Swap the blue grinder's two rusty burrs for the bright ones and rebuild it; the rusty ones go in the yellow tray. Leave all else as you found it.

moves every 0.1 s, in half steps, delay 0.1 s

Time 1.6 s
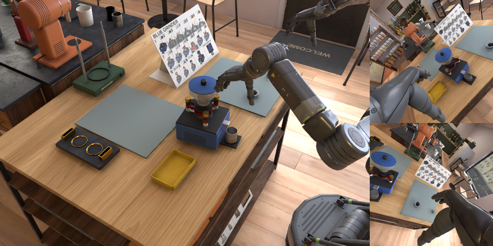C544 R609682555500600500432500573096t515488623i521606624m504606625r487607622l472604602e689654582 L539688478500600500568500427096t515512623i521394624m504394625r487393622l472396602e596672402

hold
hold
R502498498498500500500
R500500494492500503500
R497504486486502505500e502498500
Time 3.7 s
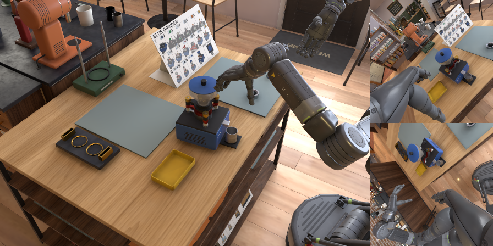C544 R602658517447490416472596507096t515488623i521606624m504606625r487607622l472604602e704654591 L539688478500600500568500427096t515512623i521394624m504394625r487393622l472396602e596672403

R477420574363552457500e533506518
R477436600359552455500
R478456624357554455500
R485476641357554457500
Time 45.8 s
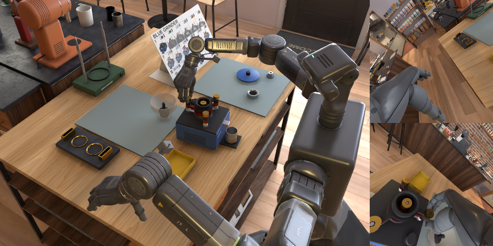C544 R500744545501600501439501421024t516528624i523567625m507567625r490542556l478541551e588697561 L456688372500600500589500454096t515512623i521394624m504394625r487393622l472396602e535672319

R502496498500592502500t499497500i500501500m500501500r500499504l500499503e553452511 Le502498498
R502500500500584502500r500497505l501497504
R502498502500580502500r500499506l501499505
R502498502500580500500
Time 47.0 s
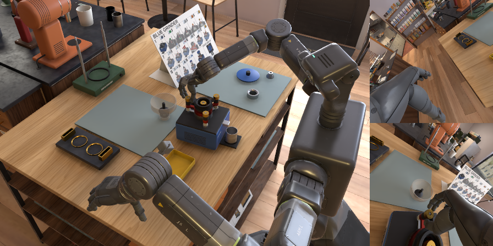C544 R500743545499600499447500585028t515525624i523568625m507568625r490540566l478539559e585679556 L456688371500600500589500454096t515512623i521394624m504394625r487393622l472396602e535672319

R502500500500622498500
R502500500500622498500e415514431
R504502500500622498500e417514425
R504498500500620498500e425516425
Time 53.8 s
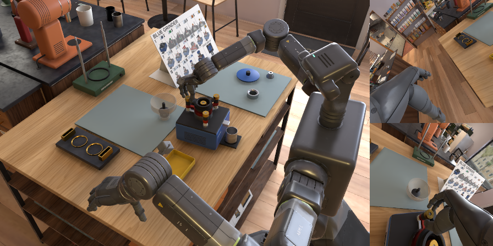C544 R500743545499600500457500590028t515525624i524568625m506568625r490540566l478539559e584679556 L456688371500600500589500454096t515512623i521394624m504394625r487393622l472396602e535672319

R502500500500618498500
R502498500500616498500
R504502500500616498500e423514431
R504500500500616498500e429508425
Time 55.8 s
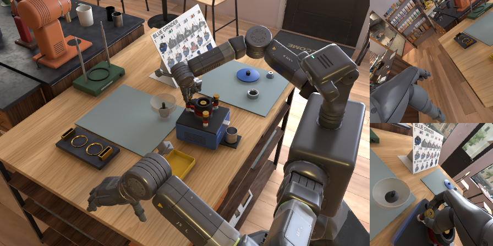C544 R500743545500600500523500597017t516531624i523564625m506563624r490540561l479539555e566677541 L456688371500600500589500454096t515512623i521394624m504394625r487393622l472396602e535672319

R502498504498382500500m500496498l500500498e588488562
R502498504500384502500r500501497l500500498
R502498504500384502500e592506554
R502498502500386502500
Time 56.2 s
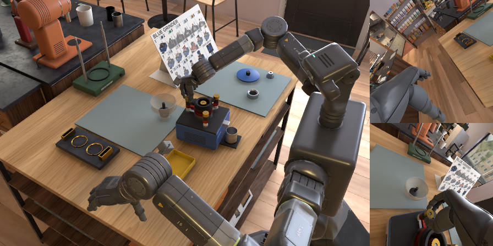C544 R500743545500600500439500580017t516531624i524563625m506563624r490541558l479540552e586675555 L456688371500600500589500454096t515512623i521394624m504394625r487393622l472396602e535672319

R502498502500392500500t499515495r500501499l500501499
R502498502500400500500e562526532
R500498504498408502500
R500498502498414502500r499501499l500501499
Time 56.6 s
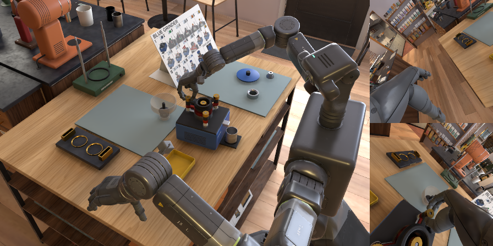C544 R500743545501600501405501530017t516531624i524564625m506563624r490541557l478541552e596679561 L456688371500600500589500454096t515512623i521394624m504394625r487393622l472396602e535672319

R500498502498418502500
R500498502498418502500e503560514
R500498502498416502500
R500498502498410500500
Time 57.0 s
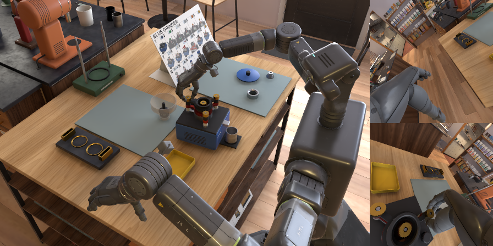C544 R500743545501600500403501475017t515531624i524564625m506563624r490542556l478542551e600687564 L456688371500600500589500454096t515512623i521394624m504394625r487393622l472396602e535672319

R500498502500402500500
R500498500500396500500
R500498500500388500500
R500498500500386500500e386512441
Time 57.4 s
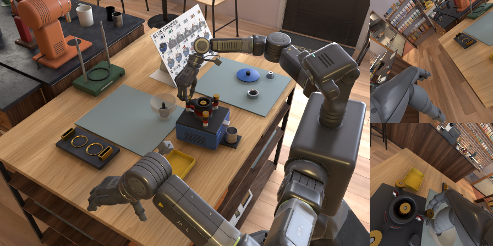C544 R500743545500600500440501420017t515531624i524564625m506563624r490542556l478542551e590696562 L456688371500600500589500454096t515512623i521394624m504394625r487393622l472396602e535672319

R500498498500390500500
R500498498500396500500
R502498498500422498500
R504498498500460498500i498493498r500501500
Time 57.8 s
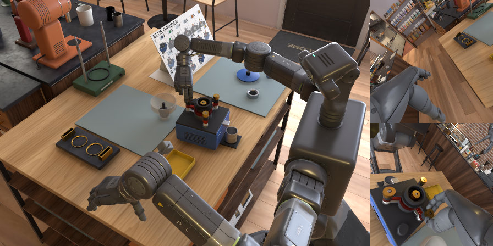C544 R500743545499600499508499400017t515531624i524564625m506563624r490542556l478542551e569698549 L456688371500600500589500454096t515512623i521394624m504394625r487393622l472396602e535672319

R504498498502486498500
hold
hold
R504498498502502500500t500510497i500495498m500497499
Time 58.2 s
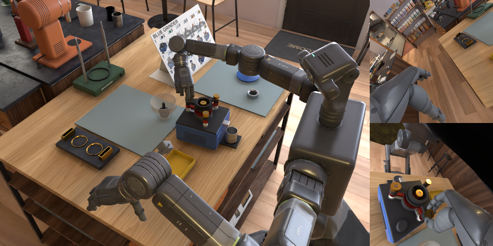C544 R500743545500600499518499402017t515531624i523563625m506563624r490543556l478542551e562698543 L456688372500600500589500454096t515512623i521394624m504394625r487393622l472396602e535672319

R502498498502508500500t500503500i500499500m500499500
R502498500502540500500t500499500i500501500m500501500e545498545
R502498500502574498500i500502500m500502500
R506498502500600500500t500499499i500503500m500503500e616498586
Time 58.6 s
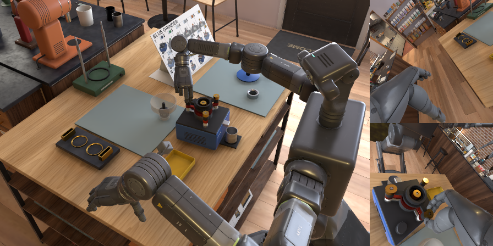C544 R499743545500600500502500400020t515528624i523564625m506563624r490543556l478542551e566698546 L456688371500600500589500454096t515512623i521394624m504394625r487393622l472396602e535672319

R506498502500612500500i500503500m500503500
R506496502500616502500t500499500
R502496500500614502500t500498500r500499502l500499502e599472541
R502496500498606502500t500498501m500502501r500497504l500499503e578456525 Le500500498
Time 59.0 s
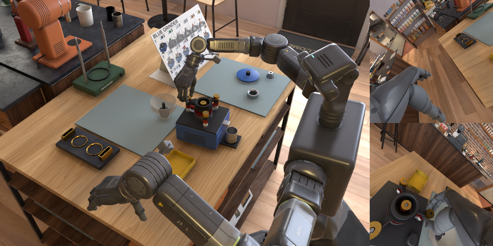C544 R500743545501600501434501425024t515527624i523567625m506567624r490543556l478542551e587697561 L456688371500600500589500454096t515512623i521394624m504394625r487393622l472396602e535672319

R502498500498596502500i500501501r500498506l501497504
R502498500500588502500t500499501r500499504l501499505
R502498500500584502500t500499500i501501500e516454497
R500498500500582502500r500500502l500500503
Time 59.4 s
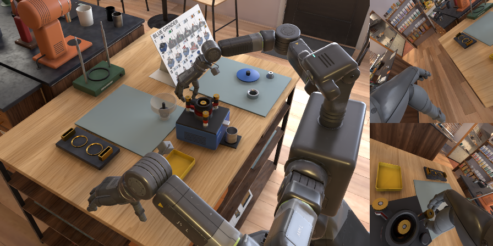C544 R500743545501600500402501480028t515525625i523568626m506568625r490540562l479539556e599689564 L456688371500600500589500454096t515512623i521394624m504394625r487393622l472396602e535672319

R500498500500584500500r500500502e489480493
R502500500500592500500r500500502l500500502e476512496
R500500502500602500500r500500502
R500498502500608502500r500500502
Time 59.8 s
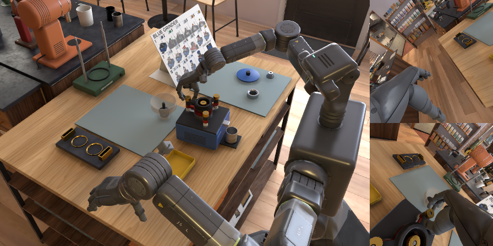C544 R500743545501600500408501538029t515525624i524569625m506568625r490540564l478539559e598685563 L456688371500600500589500454096t515512623i521394624m504394625r487393622l472396602e535672319

R500498502500612500500
R500498500502616500500
R500498500502616498500e406486444
R502500500500582498500
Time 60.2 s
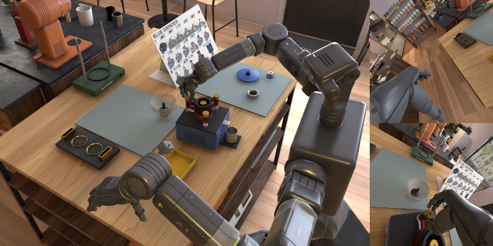C544 R500743545499600500459500591029t515525624i524569625m506568625r490540566l478539560e584684557 L456688371500600500589500454096t515512623i521394624m504394625r487393622l472396602e535672319

R504498502500540498500
hold
hold
hold
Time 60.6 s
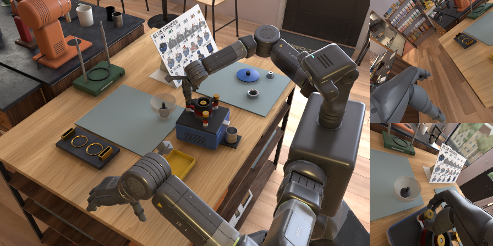C544 R500743545500600500486500599029t515525624i524569625m506568625r490540566l478539560e576682552 L456688371500600500589500454096t515512623i521394624m504394625r487393622l472396602e535672319

hold
hold
R500500500
R500500500
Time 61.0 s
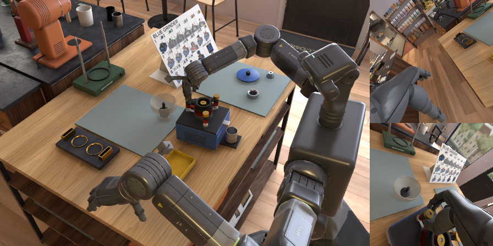C544 R500743545500600500485500599029t515525624i524569625m506568625r490540566l478539560e576683552 L456688371500600500589500454096t515512623i521394624m504394625r487393622l472396602e535672319

hold
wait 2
Rt500505500i500496500m500496500
R502498502500498500500t500510500i500490500m500490500
Rt500503500i499499500m500499500
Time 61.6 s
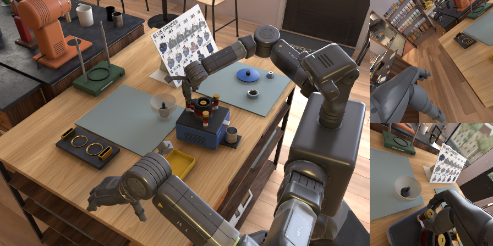C544 R500743545500600500485500599027t515526624i524568625m506567625r490540566l478539560e575683551 L456688371500600500589500454096t515512623i521394624m504394625r487393622l472396602e535672319

R502498502500490500500t501507498i499498499m500498499r500500498l501500499e508492503
R502500502500454500500t501514495i499497498m500496497r500500497l501500497e533492520
R502498502500414500500t501516495i499494498m500494497r500500497
R502498504498390502500r500500497l501500497
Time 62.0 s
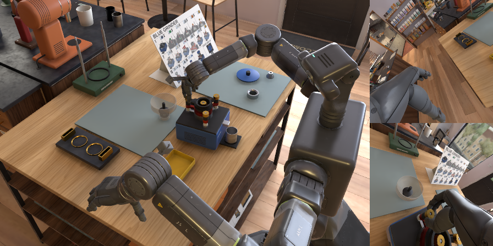C544 R500743545501600500466500594017t515531624i523564625m506563624r490540564l479539558e582682555 L456688371500600500589500454096t515512623i521394624m504394625r487393622l472396602e535672319

R502496504498386502500t501515495i499493498m500494498r500500497e585516544
R502496502500390502500r500500497l500500498
R500496502500394502500r500500497l500500498e562510524
R500498502500402502500
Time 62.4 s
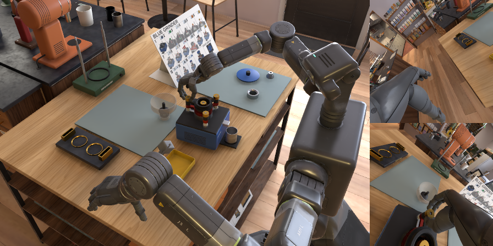C544 R500743545501600500415501553017t517531624i523564625m506563624r490540561l479540555e594684561 L457688371500600500589500454096t515512623i521394624m504394625r487393622l472396602e535672319

R500496502498410502500t499514496r500501497l500501498
R500496502498416502500
R500498502498418502500e494526504
R500498502500416502500r500501499l500501499
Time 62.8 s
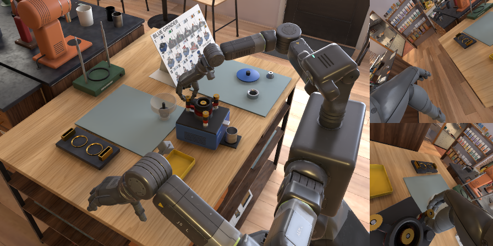C544 R500743545501600500401501486017t516531624i523563625m506563624r490541557l478541552e600690564 L456688371500600500589500454096t515512623i521394624m504394625r487393622l472396602e535672319

R500496500500414500500e463526492
R500498500500406500500
R498498500498396500500t498515495r499501499l500501499
R500498500498388500500e403522458
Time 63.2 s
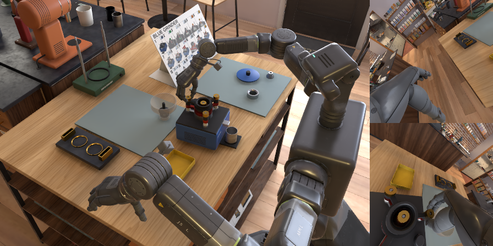C544 R500743545500600501426501432017t516531624i523563625m506563624r490541557l478541552e590696562 L456688371500600500589500454096t515512623i521394624m504394625r487393622l472396602e535672319

R500498500500384500500
R500498498500388500500
R500498498500396498500
R500498498500424498500
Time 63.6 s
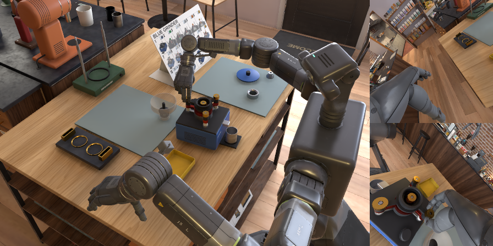C544 R500743545499600500493500400017t516532624i524564625m506563624r490542556l478542551e568698549 L456688371500600500589500454096t515512623i521394624m504394625r487393622l472396602e535672319

hold
R502496498502488498500
hold
hold
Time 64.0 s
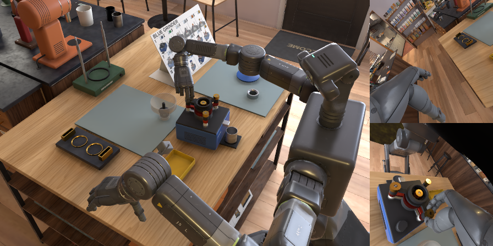C544 R500743545500600500518500402016t516532624i524564625m506563624r490542556l478542551e562698542 L456688371500600500589500454096t515512623i521394624m504394625r487393622l472396602e535672319

R502498498500502500500t498509498i499495499m500496499r500501500
R502498498500510500500t500502500i500499500m500499500r500501500
R502498498502540500500t500499500i500501500m500501500r500499500e547496547
R502498500502574498500i500502500m500502500r500499500
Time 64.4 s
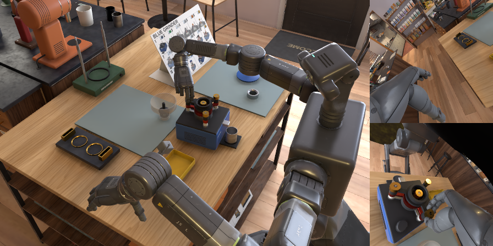C544 R499743545500600500514500401018t516530624i524564625m506563625r490543556l478542551e565698546 L456688371500600500589500454096t515512623i521394624m504394625r487393622l472396602e535672319

R504498502500600500500t500499499i500503500m500503500e612492585
R506498502498612500500t500499499i500503500m500503500
R506496500498614502500i500501500
R506496498500614502500t500498500m500502500r500500501l500499501e599474543
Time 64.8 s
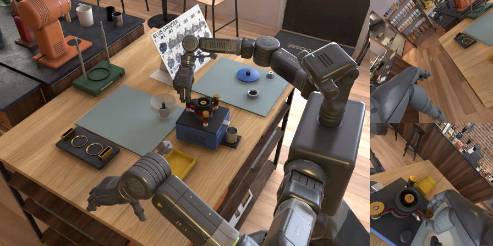C544 R499743545501600501458501409023t516528624i524567625m506565625r490542556l478542551e582696558 L456688371500600500589500454096t515512623i521394624m504394625r487393622l472396602e535672319

R502496498500606502500i500501500m500502500r500499504l501497503e578456527
R502498498498596502500t500498501r500499503l500499503
R502498500498586502500m500501501r500499506l501499505
R502498500500582502500m500501501l501499504e518454497
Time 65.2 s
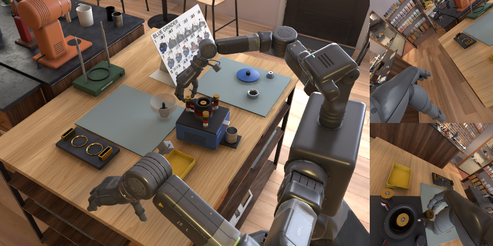C544 R500743545501600500409501460027t516526624i524568625m506568625r490541559l478540553e597690564 L456688371500600500589500454096t515512623i521394624m504394625r487393622l472396602e535672319

R502498500500580500500t500499500l500500503
R502498500500582500500r500500502l500500502e489472491
R502500500500590500500r500500502l500500502e474508494
R500498502500600500500r500500502
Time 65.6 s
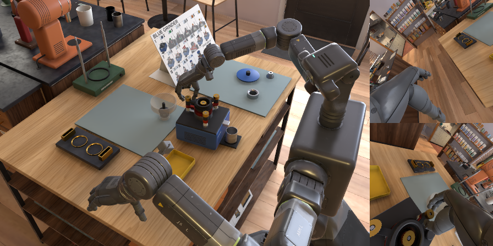C544 R500743545501600500401501513028t515525624i524568625m506569625r490540564l478540558e599682563 L456688371500600500589500454096t515512623i521394624m504394625r487393622l472396602e535672319

R500498504500608500500
R500498502500612500500r500500501
R500498500502616500500
R500500500502616500500e406486444
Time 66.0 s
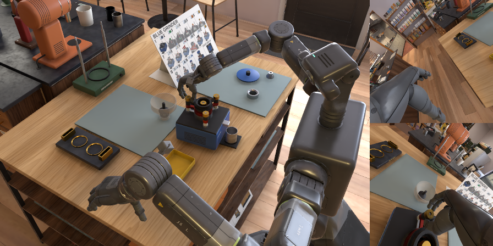C544 R500743545500600499433500574029t515525624i524568625m506569625r490540566l478539559e589682559 L456688371500600500589500454096t515512623i521394624m504394625r487393622l472396602e535672319

R502500500502588498500
R504498500500544498500
hold
R504498502
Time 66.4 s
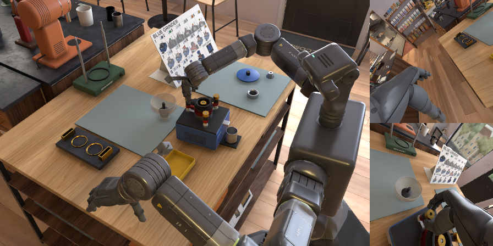C544 R499743545500600500485500599029t515525624i524568625m506569625r490540566l478539559e576681551 L456688371500600500589500454096t515512623i521394624m504394625r487393622l472396602e535672319

hold
Rt500504500i500498501m500496500
Rt500509500i500492501m500495500
R502498502500498500500t500510500i500490500m500494500
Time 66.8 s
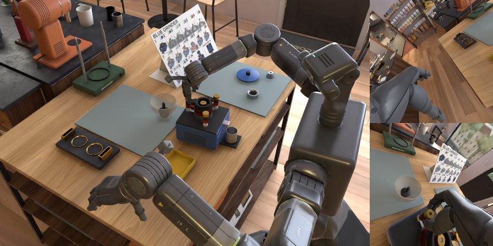C544 R500743545500600500485500599025t515527624i524567626m506567626r490540566l478539559e575681551 L456688371500600500589500454096t515512623i521394624m504394625r487393622l472396602e535672319

Rt500504500i500493500m500494500
R502500502500484500500t500503499i499496499m500498499e508492503
R502500502500446500500t501511496i499494497m500496497r500500498l501500498
R504500500500408500500t501518494i498492496m500494496r500500497
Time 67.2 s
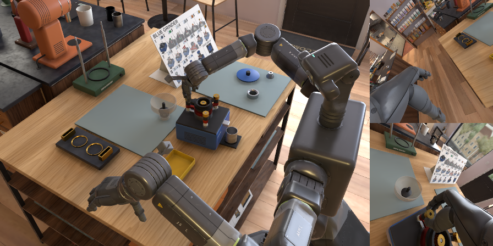C544 R499743545500600500481500598018t515529625i524562626m506563626r490540566l478539559e576680551 L456688371500600500589500454096t515512623i521394624m504394625r487393622l472396602e535672319

R504498502498390500500m500493497r500500497l501500497e588512550
R502498502498388502500t501517495i498492498r500500497
R502496502500392502500i499491498r500500497l501500498
R502496502500398502500r500500497l500500498e560512524
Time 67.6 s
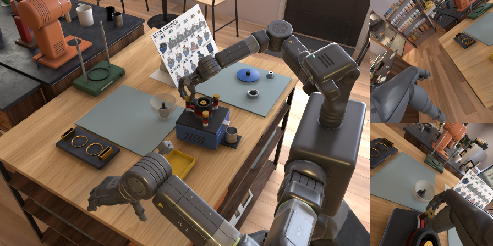C544 R500743545501600500418501558016t516531624i524562625m506563625r490540562l479540556e594684561 L456688371500600500589500454096t515512623i521394624m504394625r487393622l472396602e535672319

R500498502500406502500
R500498502498412502500t500516495i498491497m500492497r500501497l500500498
R500498502498416502500
R500498502498416500500r500501498l500501498
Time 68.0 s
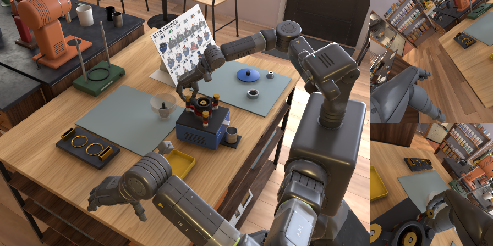C544 R500743545501600500400501506016t516531624i525561626m506563625r490540559l479540554e600686564 L456688371500600500589500454096t515512623i521394624m504394625r487393622l472396602e535672319

R500498502500414500500e482552501
R500498502500410500500
R500498502500402500500t499516494m500493497r500501499l500501499
R500498502500392500500e422526469
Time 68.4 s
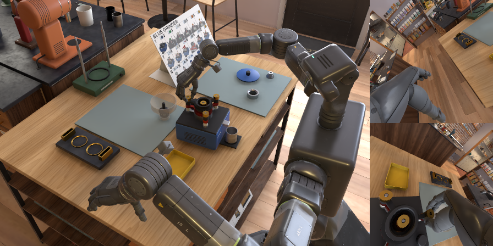C544 R500743545501600500413501450016t517531624i524561626m506562625r490541557l478541552e596695564 L456688371500600500589500454096t515512623i521394624m504394625r487393622l472396602e535672319

R500498500498386500500
R500498500498386500500t499516495r499501499
R500498500500390500500e378496420
R500498500502398500500
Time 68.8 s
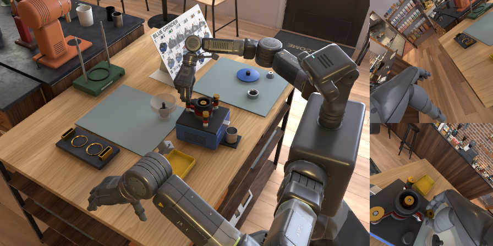C544 R500743545500600500479499402016t517531624i524561626m506562625r490542556l478541551e573699552 L456688371500600500589500454096t515512623i521394624m504394625r487393622l472396602e535672319

R500496498502432498500
R502498498500468498500
hold
hold
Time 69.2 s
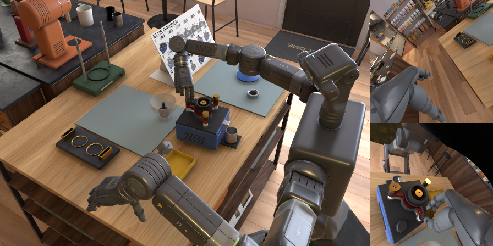C544 R500743545500600499517499402016t517531624i524561626m507562625r490542556l478541551e562698543 L456688371500600500589500454096t515512623i521394624m504394625r487393622l472396602e535672319

hold
Rt499509498i499495499m500497499
R502498500502508500500t500501500i500499500m500499500
R500498500502540500500t500499500i500501500m500501500
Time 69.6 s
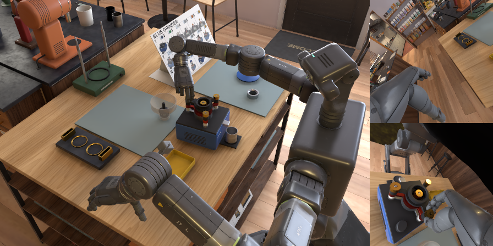C544 R500743545500600499518499402017t517530624i525561626m507562625r490542556l478541551e563698543 L456688371500600500589500454096t515512623i521394624m504394625r487393622l472396602e535672319

R502498502502578500500t500499500i500502500m500502500e591502578
R504498502500602500500t500499500i499502500m500503500
R506498502498612500500t500499500i500502500m500503500
R504496500498616502500t499496499i500506499m500504500r500498502l501499502e612486559
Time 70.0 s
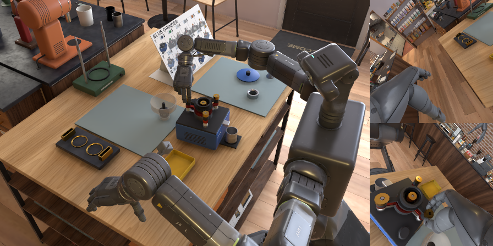C544 R499743545501600501466501406022t517528625i524564626m507565625r490542556l478541551e582699558 L456688371500600500589500454096t515512623i521394624m504394625r487393622l472396602e535672319

R504496500500616502500i500505499r500498506l500499503
R502496498500606502500t499498500i499503500l501497504e580458527
R502500498498596502500l501499505
R502498500498588502500r500500502
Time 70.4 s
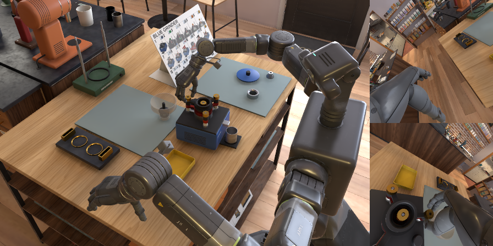C544 R500743545501600500411501454029t516524624i524569625m507568625r490540561l478539555e598692564 L456688371500600500589500454096t515512623i521394624m504394625r487393622l472396602e535672319

R502498502500584502500t499500500r500500502l500501503e518458499
R502498502500584500500r500500502l500500502
R500498500500586500500r500500502e483452485
R500498500500592500500r500500502
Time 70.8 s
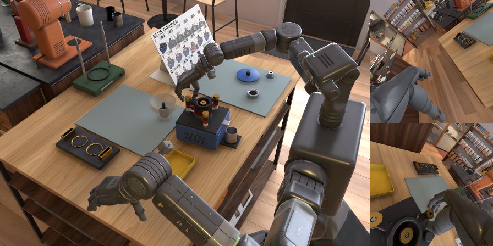C544 R500743545501600500401501511029t515525624i524569626m507568625r490540564l478539559e599684563 L456688371500600500589500454096t515512623i521394624m504394625r487393622l472396602e535672319

R500498502500598500500e452460473
R500498502500608500500
R500498502502614500500
R500498502502618500500e408480446
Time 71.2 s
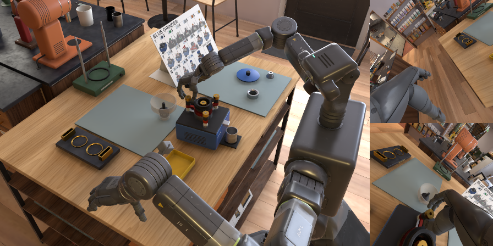C544 R500743545500600499423501564029t515524624i524569626m507568625r490540566l479539559e591678559 L456688371500600500589500454096t515512623i521394624m504394625r487393622l472396602e535672319

R502500500500620500500
R502498500500620498500
R502500500500618498500e414516438
R504500500500620498500
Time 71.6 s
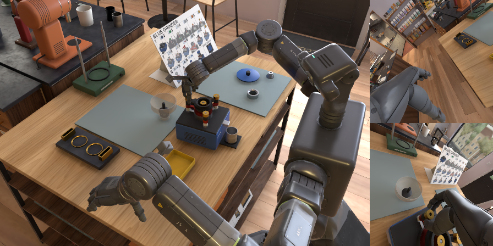C544 R499743545499600500502500600029t515524624i524569626m507568625r490540566l479539559e570678545 L456688371500600500589500454096t515512623i521394624m504394625r487393622l472396602e535672319

R504502500498618498500e423520431
R504500498498586498500
R502496498500542500500
hold
